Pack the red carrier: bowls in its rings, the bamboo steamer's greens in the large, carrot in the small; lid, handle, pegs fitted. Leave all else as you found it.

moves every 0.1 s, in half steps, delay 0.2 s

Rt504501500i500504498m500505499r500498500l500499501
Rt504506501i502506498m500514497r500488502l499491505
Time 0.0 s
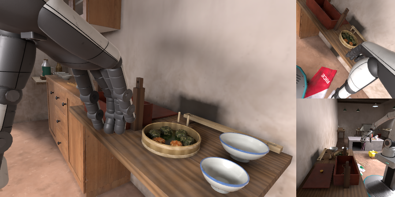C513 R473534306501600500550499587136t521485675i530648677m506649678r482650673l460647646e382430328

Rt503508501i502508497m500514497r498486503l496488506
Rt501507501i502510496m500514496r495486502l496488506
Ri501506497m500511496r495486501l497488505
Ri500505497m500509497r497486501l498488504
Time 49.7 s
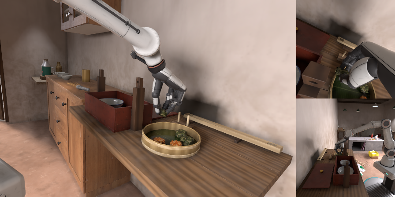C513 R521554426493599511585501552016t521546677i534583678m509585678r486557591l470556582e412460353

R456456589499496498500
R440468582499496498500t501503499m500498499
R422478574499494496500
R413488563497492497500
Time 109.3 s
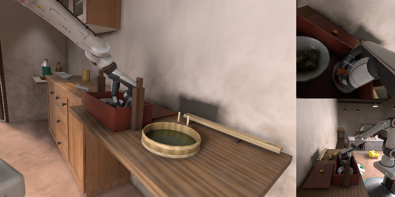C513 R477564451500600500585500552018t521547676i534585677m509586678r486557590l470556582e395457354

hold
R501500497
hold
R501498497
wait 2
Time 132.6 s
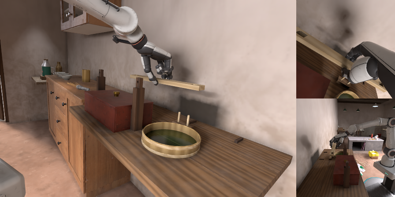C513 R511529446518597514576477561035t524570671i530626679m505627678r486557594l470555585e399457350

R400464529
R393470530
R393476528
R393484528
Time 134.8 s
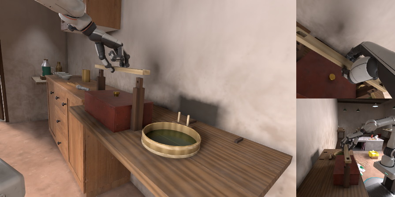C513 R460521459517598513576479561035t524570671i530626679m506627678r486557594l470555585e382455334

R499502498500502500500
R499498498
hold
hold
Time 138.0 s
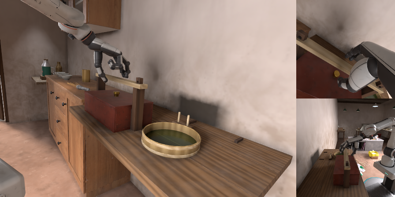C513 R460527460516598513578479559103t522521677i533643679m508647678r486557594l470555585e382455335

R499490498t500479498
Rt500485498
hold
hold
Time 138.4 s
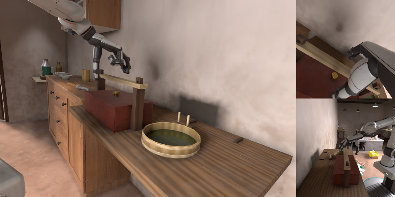C513 R460525460516598513578479559136t522490676i533648677m509649678r486557594l470555585e382455335

hold
Ri499500500m499493500
Ri495500500m498460494
Ri491500500m498426466
Ri491500499m500430440
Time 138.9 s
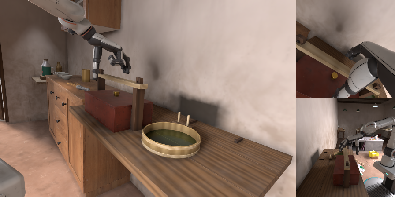C513 R460525460516598513578479559136t521484675i533649677m509647678r486557594l470555585e382455335

Ri494499500m502461440
Rm502488465
hold
Rm500499496
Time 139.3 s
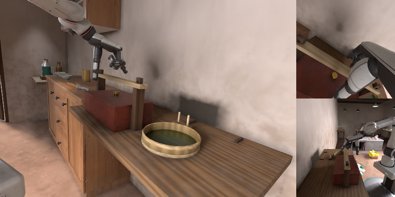C513 R460525460516598513578479559099t522484675i523645677m508564619r486557594l470555585e382455335

R504498499498502501500t500502501i500497501
R526488500494506500500t500508501i500492501
R553476504487510499500t500512501i500488501
R578468505480514497500t500514501i500488500
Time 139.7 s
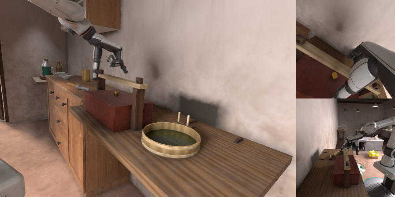C513 R460525459516598513578480559098t522484675i522646677m508562606r486557594l470555585e382455335

R590468505477518496500i500489500
R598474502474520495500i500488500
R601482498472520494500t499503498i499488500
R601494494472520494500t499508500i499489500
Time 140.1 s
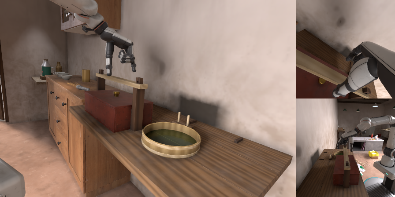C513 R475519460517598498584486553073t522501678i522630678m508562605r486557594l470555585e389455348

R602504491472520494500t500511500i500489500
R601516488474520493500t500511500i500488500
R596528487474518493500t500510500i500488500
R592540482474518493500t500510500i500489500
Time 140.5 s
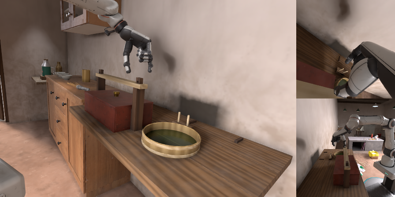C513 R497517458517595475591495542058t521508677i521614678m508562605r486557594l470555585e402461368

R587550480476516494500t500510500i500494500
R580558479479514496500t500510500i500496500
R575564478481514495500t500511500
R574570479483512494500t501502499i500495499
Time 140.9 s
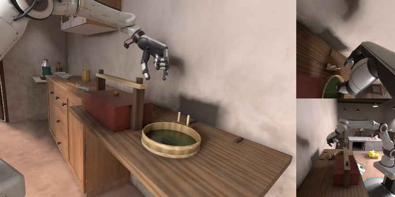C513 R517525453515588455596499529039t521521677i522602678m508561605r486557594l470555585e417473384

R569574479483510496500t501510498i501487497m500500498r500500497l500500497
R563574479485510495500t500504500i499500500m500501501r499500500l501500500
R558576479488508496500t500506500i500497500m500501500r500500499l501500499
R546564481492504497500t499497501i499506501m500500502r500500502l500500501
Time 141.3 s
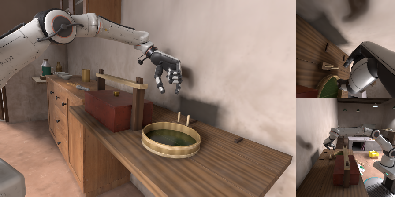C513 R533540448511581443598501520026t522531676i522595677m509561604r486557593l470555584e429489394

R535550486495502498500t500499500m500500501r500500501
R519524493l500500501
R504508499499500498500
R497496499
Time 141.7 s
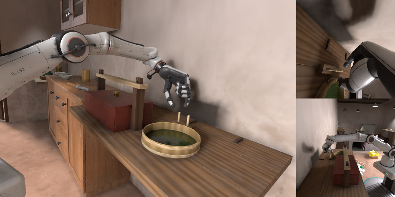C513 R544555444509577437599501515025t521533676i522598678m509562606r486557594l470555584e437501398

hold
hold
hold
hold
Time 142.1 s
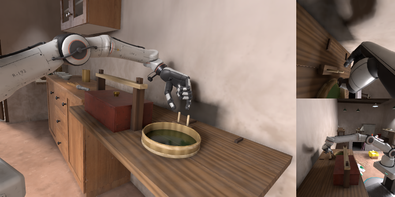C513 R544556444509577436599500515025t522534676i522599678m509562606r486557594l470555585e437502398

R497498499
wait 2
R496510500t500502500i500498500
R496524501t500507500i500493500
R496530501t500503500i500496500
R496528500t500503499i500496499m500500499r500500499l500500499
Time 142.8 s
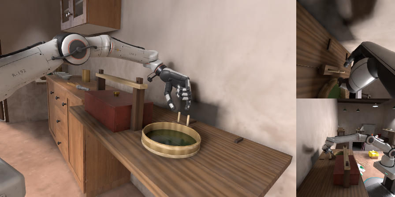C513 R544557444509577436599500515024t522535676i522598678m509562606r486557594l470555585e437502398

R496514500t499500500i500498500m500501500r500500501l501500500
Rt500502500i500497500m500501500r500500501
Rt500502501m500500501
Rt500503501i500496500
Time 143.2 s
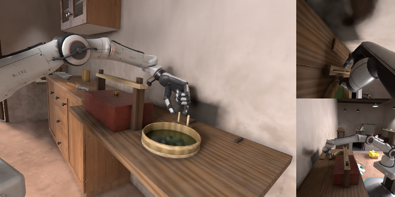C513 R544562444509576436599500515018t521539676i522593678m509562605r486557594l470555585e437502399

Rt500503500i500496500
Rt500505500i500496500r500500499
Rt500505500i500496500
Rt500504500i500496500
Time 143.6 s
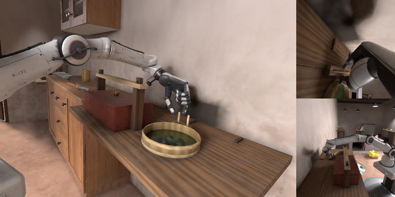C513 R544562444509577436599500515012t522542677i522589678m509562606r486557594l470555585e437502399

Rt500504500i500496500
Rt499504500i500495500
Rt499504500i500495500
Rt500505500i501495500
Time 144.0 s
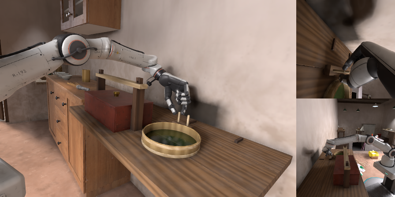C513 R544562444509577436599500515004t522548677i522584678m509562606r486557594l470555585e437502399

Rt500505500i500495500
Rt500501500i500499500
Rt501505498i501494498m500500498r500500499l500500499
Rt501510496i502490496m500499495r500500496l500500496
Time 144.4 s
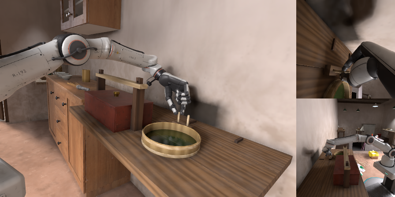C513 R544562444509577436599500515000t521552677i523580679m509562606r486557594l470555585e437502399

Rt501512496i502488496r500500496l501500496
Ri502489496m500500495r500500496l501501496
Rt501512497i502488496m500500495r500500496l501501496
Rr500500496
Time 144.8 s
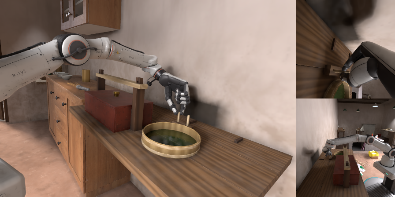C513 R544562444509577436599500515000t521552676i523578678m509561601r486557590l470555581e437502399

Rm500500496r500501496l500501497
Rt501512496m500500496r500501496l500501497
R497478499
R497456499502500499500m500500496r499501496l500501497
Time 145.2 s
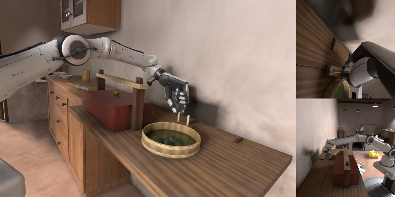C513 R544562444510577436599500515000t521553677i523579678m509562596r486557585l470557576e437502399

R497438497507502497500
R495436493511506496500m500501497r500502498l500501498
R490430485519512493500
R480428478526516490500m500502498r500502499l500501499
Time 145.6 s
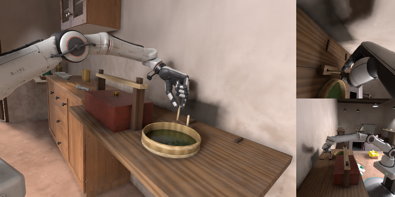C513 R543553444510579439599498514000t521553676i523579678m509562591r486558581l469558573e436500398

R470430469530518488500
R464440465532516487500
R464448463532516487500
R460454460530518488500
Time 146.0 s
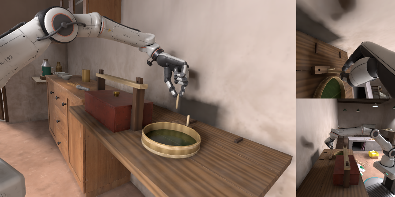C513 R539539440511588454599488501000t521553676i523579678m509564589r486560580l469559572e430486390

R458460459530518488500
R457464457530518488500
R457466457530518490500
R455470458529518491500
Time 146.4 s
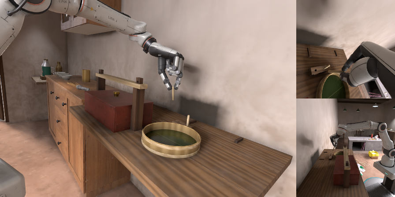C513 R530530433516595475597480484000t521553676i523579678m509564589r486560580l469560572e418469376

R455472458528518489500
R453476458530518488500
R452478457530518488500t503511497r499501499
R450478455529516491500
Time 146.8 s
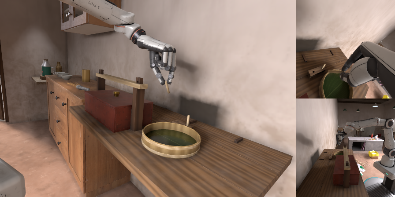C513 R521524425523597495591476467000t521553676i523579678m509564589r486560580l469560572e405460362

R449482458529516491500
R449484458528518489500
R445488460528518489500
R441490459530518490500
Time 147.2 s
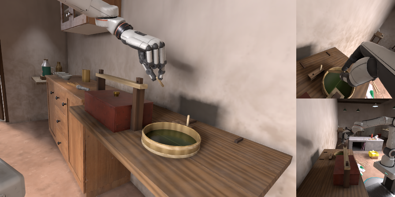C513 R511520417533594513584478450000t521553676i523578678m509564589r485561579l469560572e391455347

R439494462529518491500
R436498465528518489500
R430504470528516489500
R424512477529516491500
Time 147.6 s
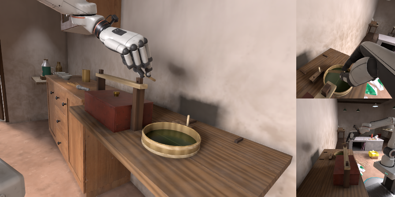C513 R498517409545585529574484435000t521553676i523578678m509564589r485561579l469560572e378455332

R420524489529518491500
R420534504529518491500
R433538516525514492500
R451536522519510494500
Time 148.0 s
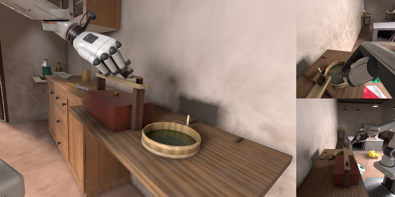C513 R480521406558570541562495422000t521553676i523578678m509564589r485561579l469560572e371460315

R475524519
R491508510503500501500
hold
hold
